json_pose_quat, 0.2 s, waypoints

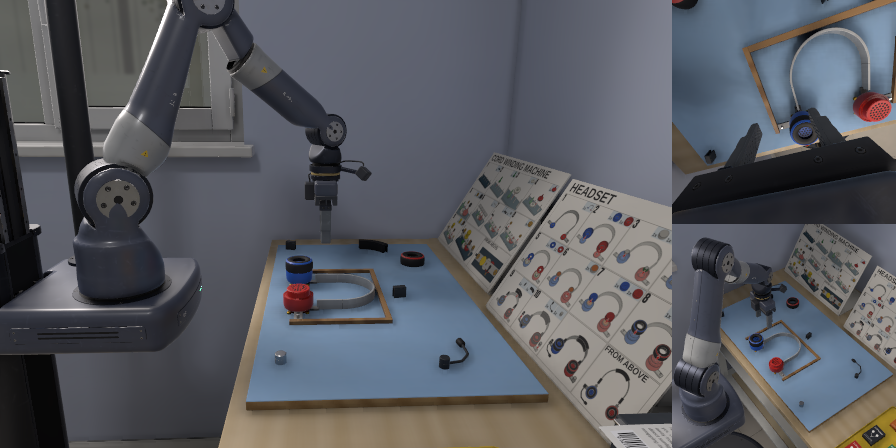R 431 194 122, 0 -1 -100, 0 -100 1, 69. Base. Camera 396 -834 409, 6 97 -25, 100 -6 1
{"arm": {"position": [0.431, 0.194, 0.122], "rotation": [0.004, 1.000, 0.000, -0.002], "gripper": 0.069}, "base": [0.000, 0.000, 0.000]}

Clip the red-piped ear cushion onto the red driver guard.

{"arm": {"position": [0.480, 0.215, 0.115], "rotation": [0.003, 1.000, 0.000, -0.001]}, "base": [0.000, 0.000, 0.001]}
